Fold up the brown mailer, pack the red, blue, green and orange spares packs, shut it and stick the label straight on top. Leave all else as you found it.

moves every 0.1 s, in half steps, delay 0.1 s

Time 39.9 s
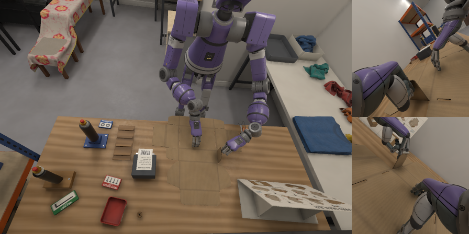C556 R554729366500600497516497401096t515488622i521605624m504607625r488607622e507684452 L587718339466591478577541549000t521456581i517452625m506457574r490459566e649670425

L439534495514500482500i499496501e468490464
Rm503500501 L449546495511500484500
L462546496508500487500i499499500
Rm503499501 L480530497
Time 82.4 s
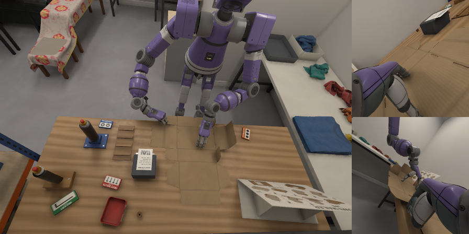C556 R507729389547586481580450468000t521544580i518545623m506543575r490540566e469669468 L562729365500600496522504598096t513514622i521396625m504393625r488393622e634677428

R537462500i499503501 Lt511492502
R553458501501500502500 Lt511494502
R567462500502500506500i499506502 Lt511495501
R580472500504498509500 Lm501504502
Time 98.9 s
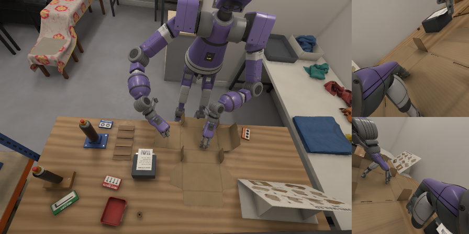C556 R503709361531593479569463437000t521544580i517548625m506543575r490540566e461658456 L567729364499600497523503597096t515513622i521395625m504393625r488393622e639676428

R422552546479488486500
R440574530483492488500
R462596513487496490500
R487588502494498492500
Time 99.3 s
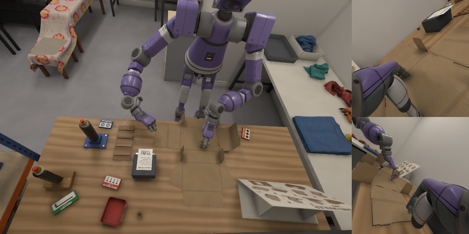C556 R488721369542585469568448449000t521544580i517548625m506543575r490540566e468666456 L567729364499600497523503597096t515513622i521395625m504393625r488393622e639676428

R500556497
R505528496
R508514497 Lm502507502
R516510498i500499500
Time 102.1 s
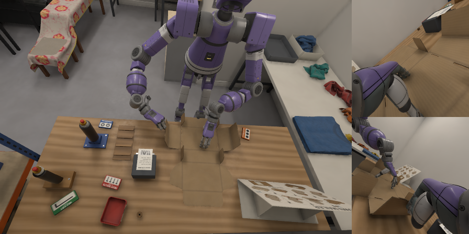C556 R509709369542585468569447450000t521544580i517548625m506543575r490540566e463662463 L567729364499600496523504597096t515513622i521395625m504393626r488393622e639676428

R601482492506500508500e492480469 Lm502508502
R606494491508500511500e498482454
R604508492512500513500i499504501e511490444
R577510493508500511500i499504501e514496455
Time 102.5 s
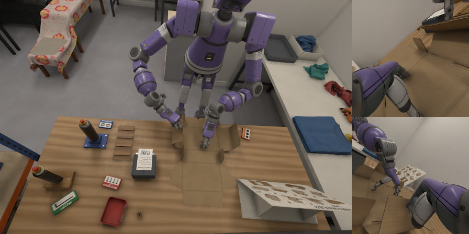C556 R530706368536589473572455447000t521544580i517551625m506543575r490540566e463659455 L567729364499600497523503597096t515513622i521395625m504393625r488393622e639676428

R536506495 Lm502509502
hold
Ri500501500
R498504497i500499500
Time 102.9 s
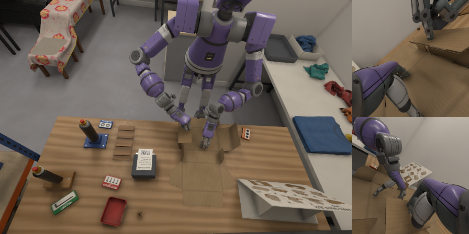C556 R537707368533591475573459446000t521544580i516554626m506543575r490540566e464658452 L567729364500600497523503597096t515513622i521395625m504393625r488393622e639676428

Ri500498499
hold
Ri500498499
Ri501496499
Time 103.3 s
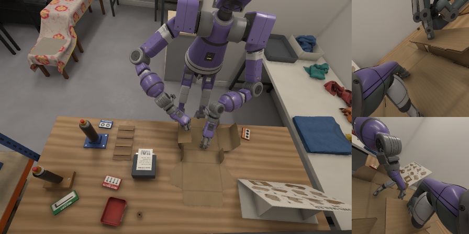C556 R537707368533591475573459446000t521544580i516553626m506543575r490540566e464658452 L567729364500600497523503597096t515513622i521395625m504393625r488393622e639676428

Ri501494498
Ri501493498
Ri501493498 Lm501509503
Ri501494498
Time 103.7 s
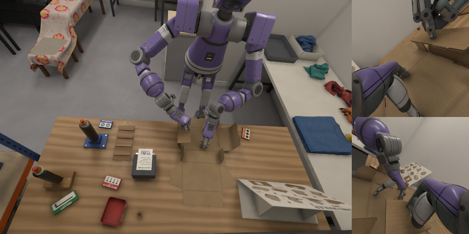C556 R537707368533591475573459446000t521544580i517548624m506543575r490540566e464658452 L567729364500600497523503597096t515513622i521395625m504393625r488393622e639676428

Ri501492497
Ri501495498
Ri500498499
Ri500499499
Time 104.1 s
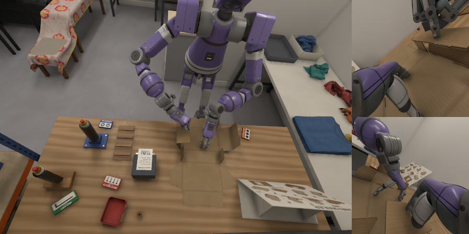C556 R537707368533591475573459446000t521544580i518543623m506543575r490540566e464658452 L567729364499600497523503597096t515513622i521395625m504393625r488393622e639676428

Ri500500499 L503540510504500499500
Ri500501500 Lm502509503
Ri500502500
Ri500503501
Ri499503501
Ri499504501
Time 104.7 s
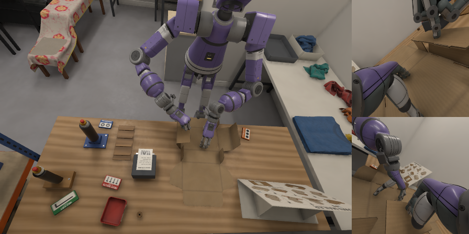C556 R537707368533591475573459446000t521543581i518544623m506543575r490540566e464658452 L567729364499600496523504597096t515513622i521395625m504394625r488393622e639676428

hold
Rt500501500i499504501
Ri499504501
Ri499505501
hold
Ri499503501
Ri499503501
Ri499504501
hold
Ri499504501
hold
Ri499505501
hold
Ri499506502 Lm501509502
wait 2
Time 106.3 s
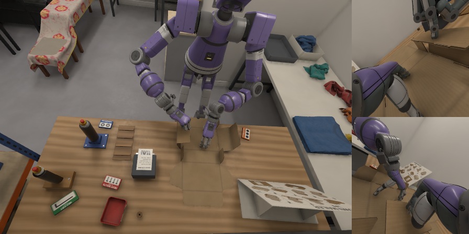C556 R537707368533591475573459446000t521544580i517549625m506543575r490540566e464658452 L567729364499600497523504597096t515513622i521395625m504394625r488393622e639676428

hold
Ri500501500
hold
hold
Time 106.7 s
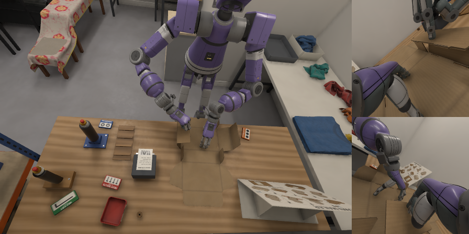C556 R537707368533591475573459446000t521544580i517552625m506543575r490540566e464658452 L567729364499600497523503597096t515513622i521395625m504394625r488393622e639676428

hold
Ri500499500
hold
Ri500498500
R500504497503500500500i500498499e514524512
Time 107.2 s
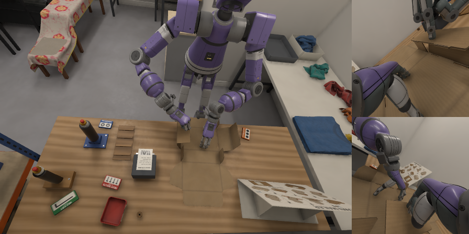C556 R537707368533591475573459446000t521544580i517551625m506543575r490540566e464658452 L567729364499600497523503597096t515513622i521395625m504394625r488393622e639676428

Ri500497499e528544521
Re538552527
Re542548526
Re548548524
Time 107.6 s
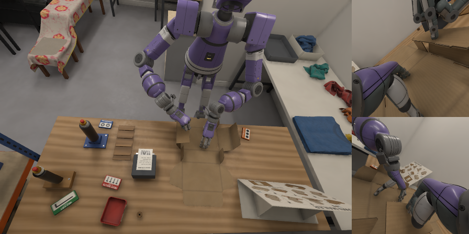C556 R537707368533591476573459446000t521544580i517547624m506543575r490540566e471668457 L567729364499600497523503597096t515513622i521395625m504394625r488393622e639676428

Re554548522
Re560548520
Re564544515
Re564538512 Lm502508503
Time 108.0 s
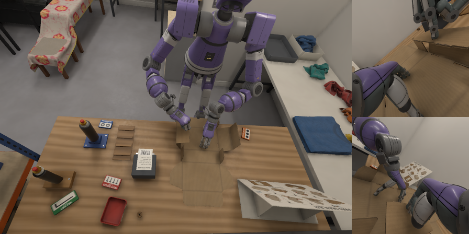C556 R537707368533591476573459446000t521544580i517547624m506543575r490540566e483678461 L567729364499600497523503597096t515513622i521395625m504394625r488393622e639676428

Ri500502500
Re520510503
hold
Ri499503501
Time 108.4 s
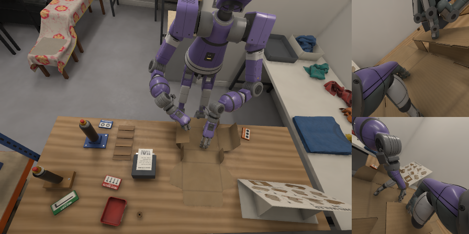C556 R537707368533591476573459445000t521544580i518546624m506543575r490540566e489681462 L568729364499600496523504597096t515513622i521395625m504394625r488393622e639676428

hold
hold
Ri499503501
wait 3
Lm501508502
hold
hold
Ri500499500
hold
hold
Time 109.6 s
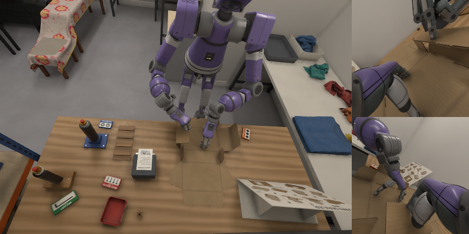C556 R537707368533591476573459445000t521544580i517549625m506543575r490540566e489681462 L567729364499600497523503597096t515513622i521395625m504394625r488393622e639676428

hold
hold
R478464497506500508500i500499500
R459426498511500514500
R460408503512500519500
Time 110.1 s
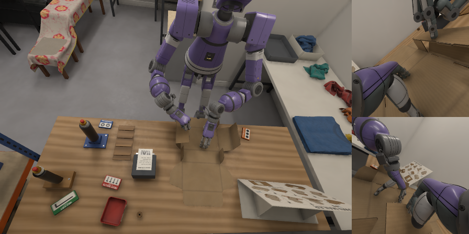C556 R535704368531592477574462445000t521544580i517548625m506543575r490540566e487680461 L568729364499600497523503597096t515513622i521395625m504394625r488393622e639676428

R474416509508498521500 Lm501508503
R490446517496492521500
R499482526480488520500
R503506530473486518500
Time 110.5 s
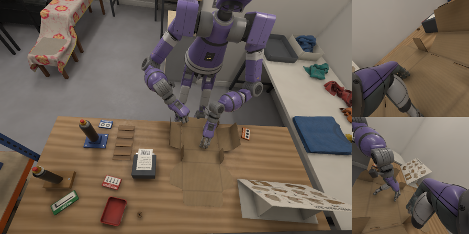C556 R529687371516596479581475447000t521544580i517547624m506543575r490540566e477673458 L567729364499600496523504597096t515513622i521395625m504394625r488393622e639676428

R504512532472486519500
R506516535472486519500
R506518538472486519500
R506518538470484517500e492500563 Lm501508502
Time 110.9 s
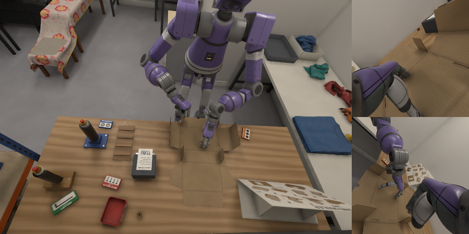C556 R530689379506591460589477461000t521544580i517547624m506543575r490540566e475674469 L567729364499600496523504597096t515513622i521395625m504394625r488393622e639676428

R505518536470484517500e494498562
R505518536472486519500e494494562
R503518535472486519500e491488559
R503518535472486519500
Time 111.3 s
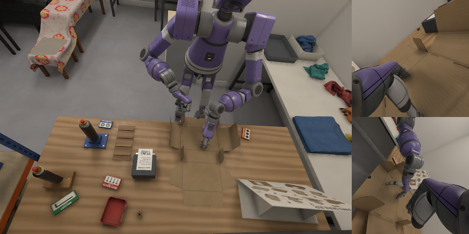C556 R531692386500581441595482475000t521544580i517547624m506543575r490540566e473672483 L567729364499600497523504597096t515513622i521395625m504394625r488393622e639676428

R505520536472486519500
R505518536472486519500
R503520535470484517500
R503520535472486516500
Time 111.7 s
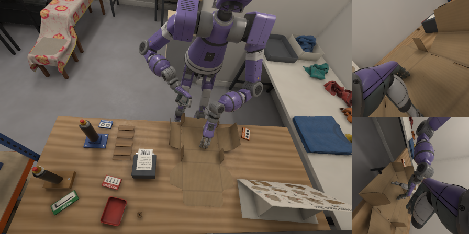C556 R532695394497565424599492489000t521544580i517547624m506543575r490540566e470667495 L567729364499600497523504597096t515513622i521395625m504394625r488393622e639676428

R504518532475488516500
R503512520484492512500
Lm502508502
hold
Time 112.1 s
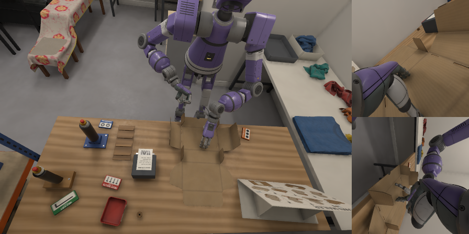C556 R532697400497553415600500497000t521544580i517547624m506543575r490540566e469664500 L567729364499600497523503597096t515513622i521395625m504394625r488393622e639676428

hold
hold
R499502496500500500500
R498504494 Lm501508503
hold
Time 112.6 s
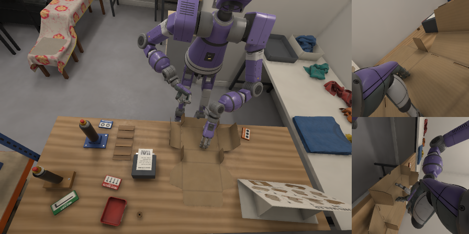C556 R532697399497553415600500497000t521544580i517547624m506543575r490540566e469664500 L567729364499600497523503597096t515513622i521395625m504394625r488393622e639676428

R499502496
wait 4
Rt500500504i499507502m500500502
Rt499495524i499523504m500500515r500498509
Rt496473541i500542503m499518538r499505532
